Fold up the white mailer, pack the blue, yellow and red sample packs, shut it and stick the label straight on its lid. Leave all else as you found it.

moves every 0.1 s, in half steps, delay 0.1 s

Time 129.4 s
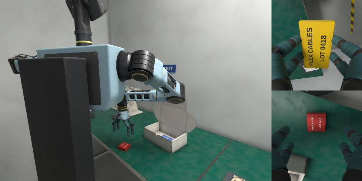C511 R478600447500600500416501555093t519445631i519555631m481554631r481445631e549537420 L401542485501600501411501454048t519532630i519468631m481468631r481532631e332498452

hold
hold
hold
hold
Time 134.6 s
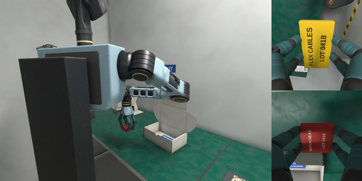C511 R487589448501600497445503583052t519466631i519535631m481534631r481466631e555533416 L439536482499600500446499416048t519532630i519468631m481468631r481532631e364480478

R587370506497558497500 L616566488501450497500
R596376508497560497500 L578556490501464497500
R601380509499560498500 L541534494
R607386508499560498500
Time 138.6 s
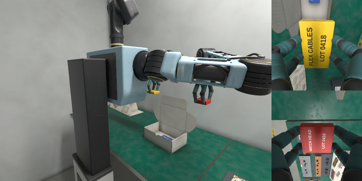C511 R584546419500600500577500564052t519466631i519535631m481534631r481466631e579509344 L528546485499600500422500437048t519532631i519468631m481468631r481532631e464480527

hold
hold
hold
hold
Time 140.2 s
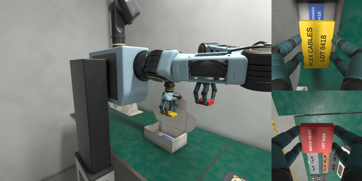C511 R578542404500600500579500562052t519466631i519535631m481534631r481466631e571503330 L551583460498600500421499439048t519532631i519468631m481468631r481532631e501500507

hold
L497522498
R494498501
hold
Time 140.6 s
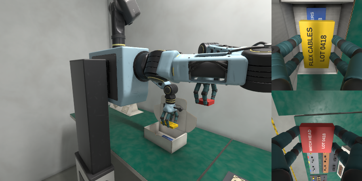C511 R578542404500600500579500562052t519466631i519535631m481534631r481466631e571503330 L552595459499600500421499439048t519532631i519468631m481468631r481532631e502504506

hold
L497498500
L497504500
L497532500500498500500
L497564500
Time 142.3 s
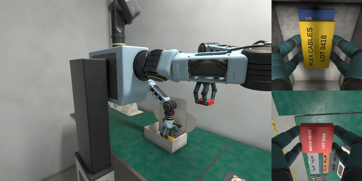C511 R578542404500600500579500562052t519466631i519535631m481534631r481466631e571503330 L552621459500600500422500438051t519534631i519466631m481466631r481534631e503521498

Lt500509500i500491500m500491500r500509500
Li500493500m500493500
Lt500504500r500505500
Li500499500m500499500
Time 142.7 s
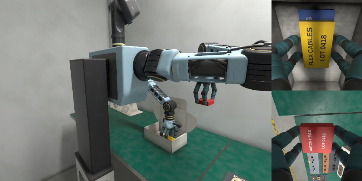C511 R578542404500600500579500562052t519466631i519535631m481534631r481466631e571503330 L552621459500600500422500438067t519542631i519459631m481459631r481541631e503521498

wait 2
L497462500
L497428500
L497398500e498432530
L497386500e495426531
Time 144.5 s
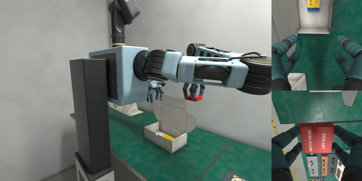C511 R567542424500600499579500561052t519466631i519535631m481534631r481466631e585509357 L526556483501600500422501438067t519542631i519458631m481458631r481542631e464481530

R412554639e514522664 L385432593
R414564635e495528663 L384438595
R417574632 L385446597
R421584630 L384456599
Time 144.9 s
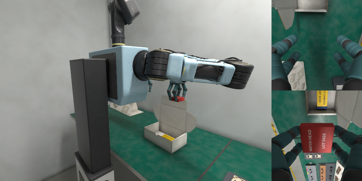C511 R554551447500600498579501561052t519466631i519535631m481534631r481466631e586512384 L509545499502600500422501438067t519542631i519458631m481458631r481542631e436484533

R425596623 L384476599
R429608614504498501500 L389496591
R439622601 L419506563
R446634587
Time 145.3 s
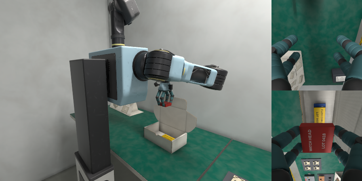C511 R542566468500600498579501562052t519466631i519535631m481534631r481466631e578520404 L491541515502600499422501438067t519542631i519458631m481458631r481542631e414496528

R461648566
R474652543
R488614521
R494564508
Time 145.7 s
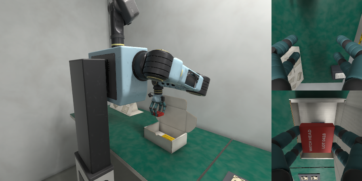C511 R536587479500600498578501562052t519466631i519535631m481534631r481466631e571527411 L487542518500600500422500438067t519542631i519458631m481458631r481542631e412497527

R498524499 L497498498
R500506497
hold
hold
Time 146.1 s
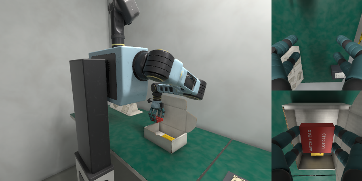C511 R535595480500600500578500562052t519466631i519535631m481534631r481466631e569531412 L487542518500600500422500438067t519542631i519458631m481458631r481542631e412498527

hold
hold
R503498495 L503498495
hold
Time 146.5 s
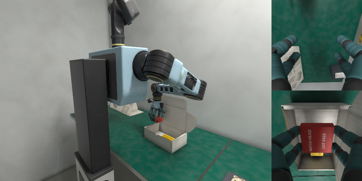C511 R535595480500600500578500562052t519466631i519535631m481534631r481466631e569531411 L487542518500600500422500438067t519542631i519458631m481458631r481542631e412498527

hold
hold
hold
hold
R500534497
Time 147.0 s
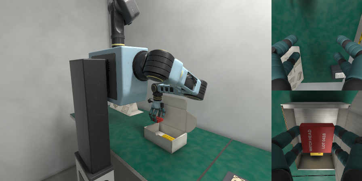C511 R536595480500600500578500562052t519466631i519535631m481534631r481466631e569531411 L488542518500600500422500438067t519542631i519458631m481458631r481542631e413497527

R501566496500502500500
R501592496
R501596496
R498596496
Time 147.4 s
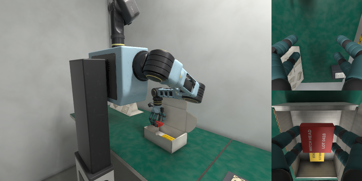C511 R536607480500600499579501561052t519466631i519535631m481534631r481466631e566536411 L488542518500600500422500438067t519542631i519458631m481458631r481542631e413497527

R498592496
R498576496
R500556497
R500542497
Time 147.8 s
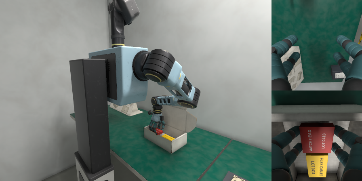C511 R536619480500600499579501561052t519466631i519535631m481534631r481466631e562540411 L488542518500600500422500438067t519542631i519458631m481458631r481542631e413497527

R500534497t500512498i500481497m500480496r500519496
Rt500504499i500493499m500493499r500507499
R500510497t500499500i500501500m500501500r500499500
Rt500497500i500503500m500503500r500497500
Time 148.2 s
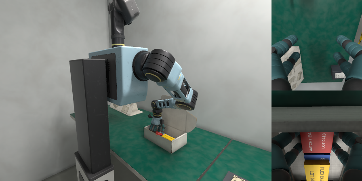C511 R536625480500600500579500561054t519466631i519535631m481535631r481465631e559543412 L488542518500600500422500438067t519542631i519458631m481458631r481542631e413497527

Rt500495500i500505500m500505500r500495500
Rt500491500i500508500m500508500r500491500
Rt500493500i500506500r500493500
Rt500496500m500504500r500496500
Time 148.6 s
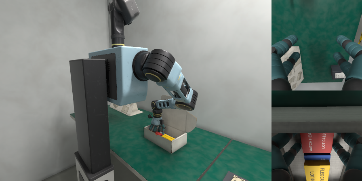C511 R536625480500600500579500561066t519459631i519541631m481541631r481459631e559543412 L488542518500600500422500438067t519542631i519458631m481458631r481542631e413497527

Ri500501500m500501500
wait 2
R500456497e519478501 L519482494505534503500t500498500i500503500m500504500r500496500
R500412497 L540466489507570507500t500493500i500511500m500511500r500489500
R501376498 L562462485511598512500t500495500i500505500m500505500r500495500e585430528
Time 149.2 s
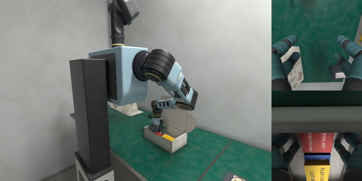C511 R535624480500600500579500561070t519457631i519543631m481543631r481457631e560542412 L488541518500600500420500440067t519542631i519459631m481459631r481542631e413497528

R505368493500494500500t500501500i500499500 L575470480511608512500t500495500i500505500m500505500r500495500
R513382478497464500500t500506500i500493500m500493500r500507500 L581484479511610512500t500498500i500502500m500503500r500497500
R526400460497430500500i500495500m500495500r500505500 L584492478506610512500t500494500i500510499m500510499r500490499
R535416444496404502500i500495500m500495500r500505500 L584500478504610512500i500504500m500504500r500496500
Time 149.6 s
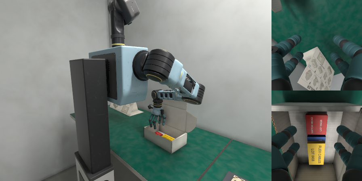C511 R537602478500600501573500568065t519460631i519540631m481541631r481459631e570533409 L501536515494599509400494501054t519536631i519466631m481466631r481534631e433484532

R541422438496392502500t500505500i500493500m500494500r500506500e557444454 L584508478501610513500i500506499m500505499r500495499e600474504
R543426435495388504500t500503500i500496500m500496500r500504500e552442451 L583514480499612512500t500490498i500513497m500513497r500487497e593482500
R545428436495388504500t500505500i500493499m500493499r500507499e549442449 L580520480499612512500t500498500i500504500m500503500r500497500e588488496
R546428435496388502500i500497500m500496500r500504500e543444442 L579526482498612510500t500492498i500511498m500511498r500489498e581500496
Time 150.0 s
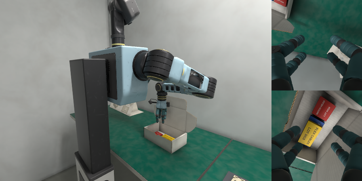C511 R542591470499600500530501595054t519465631i519535631m481536631r481464631e576526402 L513537513493599513416488552040t519529631i519473630m481473630r481527630e445481532

R546428435498388503500t500505500i500493499m500493499r500507499e538446439 L576532483493610510500t500502501i500495502m500494502r500505502e575508494
R548430436498388503500t500504500i500496500m500496500r500504500 L573540483491610509500i500495501e569518495
R549432437498386503500t500504499i500494499m500494499r500506499 L569546485490610507500e562522495
R554434438498386503500t500510498i500485497m500485497r500515497 L561554487490612507500e554530496
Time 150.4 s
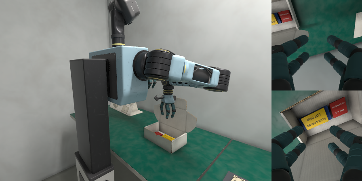C511 R551578459499600498461501592043t519470631i519529630m481529631r481471631e584515389 L527543510495599513471486595036t519527631i519475631m481474631r481525631e460482531

R558434438499386504500t500502500i500496500m500496500r500504500 L554562489488612506500i500498500m500499500r500502500e546536498
R562436441500388503500t500507499i500490498m500490498r500510498 L546570491485610504500e537542499
R566440444500388503500t500496502i500507502m500507502r500493502 L537574492484610501500e525548503
R573448449500388503500t500497501 L525580496483610500500e517548504
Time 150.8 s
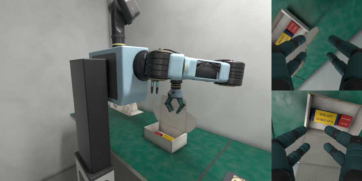C511 R560568449498600498414499551028t519476630i519520629m481520629r481480629e587508376 L536553508497600508533494594039t519528631i519472631m481472631r481528631e468488530

R580458459500388503500 L514578498483604500500e512546504
R587474481502388501500 L504558501486574500500
R589494506503388500500 L499532502491542499500
R582514533503388500500
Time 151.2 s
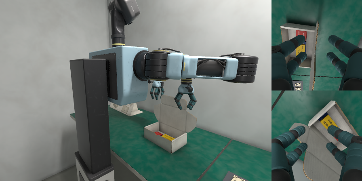C511 R571562443498600498400498499039t519472631i519527631m481527631r481473631e587506369 L539564507498600500574501567039t519528631i519472631m481472631r481528631e469493531

R567528550503394500500
R543526543503422500500 L497500500
hold
R506506509
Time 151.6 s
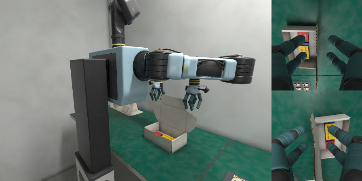C511 R584565450498600499419497441039t519472631i519528631m481528631r481472631e587507374 L539565507499600498578502562039t519528631i519472631m481472631r481528631e469494531

hold
hold
hold
hold
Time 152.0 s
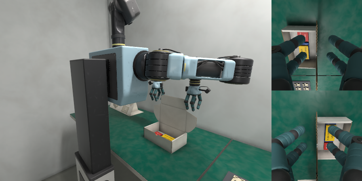C511 R585566450498600499422498438039t519472631i519528631m481528631r481472631e587508374 L539565507499600499578502562039t519528631i519472631m481472631r481528631e469494531

hold
R494498501 L496500499
L496500499
hold
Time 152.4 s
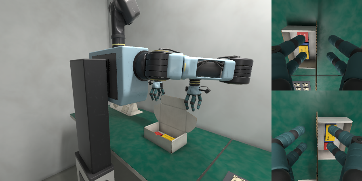C511 R585566450498600499422498438039t519472631i519528631m481528631r481472631e587508374 L539565507499600498578502562039t519528631i519472631m481472631r481528631e469494531

L497500500
hold
hold
R500518500 L500518500
R501538498 L502538501500502500500
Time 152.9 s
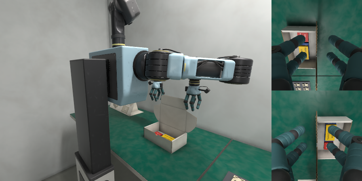C511 R584566451499600499422498438039t519472631i519528631m481528631r481472631e587508374 L539566507499600498578502562039t519528631i519472631m481472631r481528631e468495531

R500560497 L502560501
R500570497e497522508 L500568500
R497574498 L498574499
R497570498 L495570497
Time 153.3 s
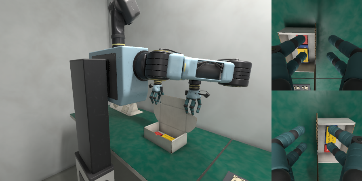C511 R585575450498600499422498438039t519472631i519528631m481528631r481472631e587511375 L540575508498600498579502561039t519528631i519472631m481472631r481528631e470499531

R495550497500500500500 L497550498
L497528498
R498508499
Rt500505500i500495500m500495500r500505500 Lt500495500i500505500m500505500r500495500
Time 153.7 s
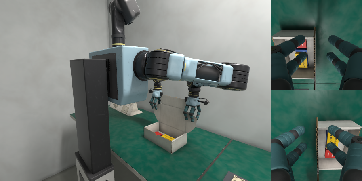C511 R584583450498600499422498438039t519472631i519528631m481528631r481472631e586514375 L540583508498600498579502561039t519528631i519472631m481472631r481528631e471503531

hold
Ri500495500m500495500r500505500 Lt500495500m500505500r500495500
Rt500505500i500495500m500495500r500505500 Lt500495500i500505500m500505500r500495500
Rt500505500i500495500m500495500r500505500 Lt500495500i500505500m500505500r500495500
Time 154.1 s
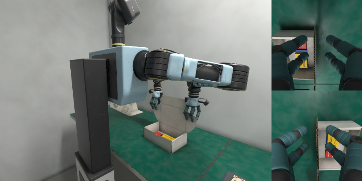C511 R584583450498600499421498438031t519477631i519523631m481524631r481477631e586514376 L540583507499600498579502561031t519523631i519476631m481476631r481524631e471503531

Ri500495500m500495500r500505500 Lt500495500m500505500r500495500
Rt500505500i500495500m500495500r500505500 Lt500495500i500505500m500505500r500495500
Rt500505500i500495500m500495500r500505500 Lt500495500i500505500m500505500r500495500
Ri500495500m500495500r500505500 Lt500495500m500505500r500495500
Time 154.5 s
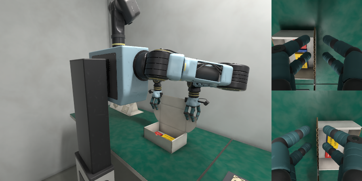C511 R584583450498600499421498438020t519482631i519518631m481518631r481482631e586514376 L540583508499600498579502561020t519518631i519481631m481482631r481519631e471503531

Rt500505500i500495500m500495500r500505500 Lt500495500i500505500m500505500r500495500
Rt500505500i500495500m500495500r500505500 Lt500495500i500504500m500505500r500495500
Rt500505500i500495500m500495500r500505500 Lt500495500i500504500m500505500r500495500
Rt500505500i500495500m500495500r500505500 Lt500495500i500505500m500506500r500495500
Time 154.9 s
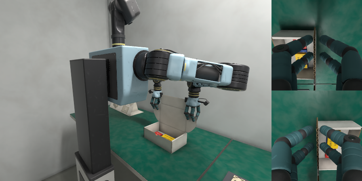C511 R584583450498600499421498438008t519488631i519513631m481513631r481487631e586514376 L540583508499600498579502561009t519512631i519486631m481487631r481513631e471503531

Rt500505500i500495500m500495500r500505500 Lt500495500m500500499r500495500
Rt500505500i500495500m500495500r500505500 Lt500496500i500505500m500499500r500495500
Rt500502499i500496498m500496498r500504498 Lt500499500i500501500m500501500r500497500
Rt500506497i500489495m500489495r500510495 Lt500495498i500508497m500510497r500494497
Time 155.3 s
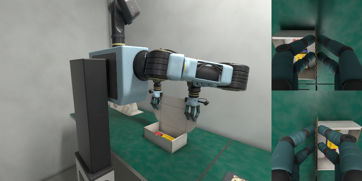C511 R584583450498600499421498438000t519493632i519509632m481509632r481492632e586514376 L540583508499600498579502561000t519506632i519490632m481489631r481507631e471503531

Rt500510494i500482490m500482490r500517491 Lt500491495i500515493m500517493r500487493
Rt500512494i500481490m500481490r500518490 Lt500487493i500520490m500521490r500483490
Rm500482490 Li500518490m500519490
hold
Lt500489494
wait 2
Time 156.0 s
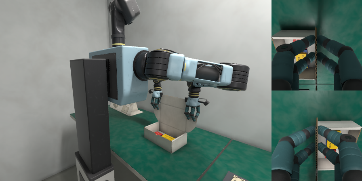C511 R584583450498600499421498438000t519493630i519507631m481507631r481493631e586514376 L540583507499600498579502561000t519505630i519492630m481492631r481506630e471503531

hold
R490498493501526498500 L490498493502474501500
R483498490500552497500 L485498487502448501500e499496502
R475498487500574497500 L482498480503426500500e496494502
R472498488501582498500 L482498477503418500500e496496502
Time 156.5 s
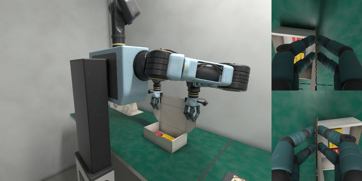C511 R583583450499600499413499452000t519493631i519507631m481507631r481493631e586514375 L538583507499600499568502573000t519506631i519492630m481492631r481506630e471502531

R471498489501584498500 L484498474503416500500e496498502
R469500493502584497500 L486498471502416497500e498498499
R469500495502584497500 L487500469502416497500e500498500
R468500497505582496500 L490500469503418495500e507500497
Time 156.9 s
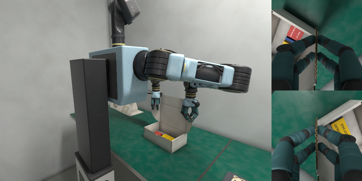C511 R578583448501600500400501502000t519493631i519507631m481507631r481494630e586515373 L536583502500600500522500598000t519506631i519492630m481492631r481506630e470501531

R467500499507582497500 L493500468502418494500e507502497
R467500501508582496500 L496500468503416492500e510504497
R467502506508584496500 L497502466501416491500e510504497
R468502507510584497500 L499502467502416490500
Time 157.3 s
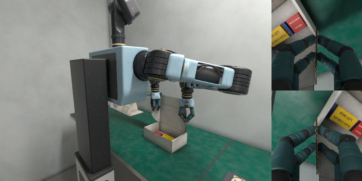C511 R573583448504600502412502547000t519493631i519507631m481507631r481493630e586517373 L535583497503600503476498597000t519506630i519492630m481492631r481506630e471502531

R469504510512584496500 L500502468501416488500
R470504508513578495500 L502504470502422487500
R470510498519556487500 L492510470508444479500
R468514487525532478500e497510480 L481514472517468473500
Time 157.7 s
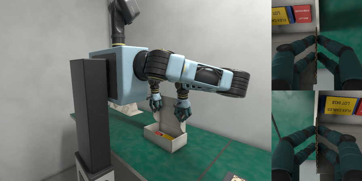C511 R569584450509599506440500580000t519493631i519507631m481507631r481493631e585520373 L535584493509599507437500578000t519506630i519492630m481492631r481506630e472503530

R466520479528512471500 L471520472523488467500
R466524476529502466500 L468524473527496465500
R468528475529500466500 L470528474527500465500
R470530476529500466500 L471530475527502465500e512530494
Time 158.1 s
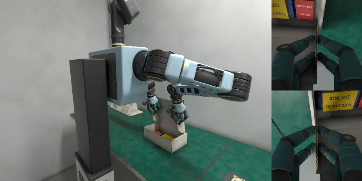C511 R564588446527594520444498583000t519493630i519507631m481507631r481493630e584522369 L531588489526594522433502574000t519506630i519492630m481492631r481506630e471506530

R472534478527496465500 L472532478529504466500e521536488
R475536477527494462500 L472536480530506468500
R478538479527494462500 L474538482530506468500
R478536482525496464500 L478536482527504468500e521566478
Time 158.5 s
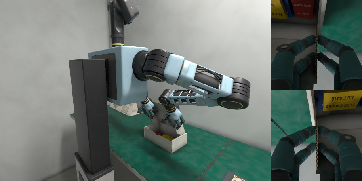C511 R561592443542585533442498581000t519493630i519507631m481507631r481493630e582527366 L527592486542585533435502576000t519506630i519492630m481492631r481506630e474510529

R484526488520498475500 L485526487520502475500e511558481
hold
hold
L498502499
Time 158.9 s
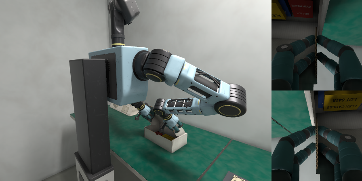C511 R558596442552574541441497580000t519493630i519507631m481507630r481493631e579533366 L525596484553574541436503577000t519506630i519492630m481493631r481506630e476519526

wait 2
R500502500
Re500492507 L500502500e502496497
Re497486508 Le503490495
Re496478509 Le506484492
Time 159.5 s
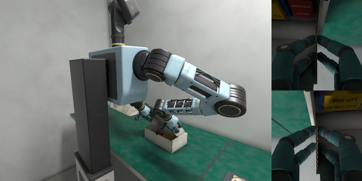C511 R558596442552574542441497580000t519493630i519507631m481507630r481493631e579533366 L525596484553574541436503577000t519506630i519492630m481493631r481506630e476519526

Re493476507 Le504480491
Re491472509 Le505478489
Re490472507 Le504478488
R498500499e491474509 L498500499e502480490
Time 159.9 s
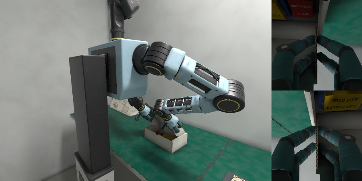C511 R559596442553574541441497580000t519493630i519507631m481507630r481493631e578527367 L525596484553574541436502577000t519506630i519492630m481493631r481506630e477516524

Re493478507 L498498499e501484491
R497498500 Le501488496
hold
hold
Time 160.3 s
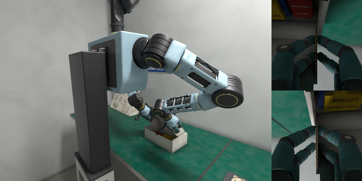C511 R559596442553574541440498580000t519493630i519507631m481507630r481493631e577525368 L525596484553574541436502577000t519506630i519492630m481493631r481506630e477514523

hold
Rt500509495i500486492m500486493r500514493
Rt500503499i500495498m500495498r500505498
Rt500499500i500501500m500501500r500499500
Rt500497500i500503500m500503500r500497500
Rt500496500i500505500m500505500r500496500
R498500499t500489500i500511500m500511500r500489500
Rt500489500r500488500
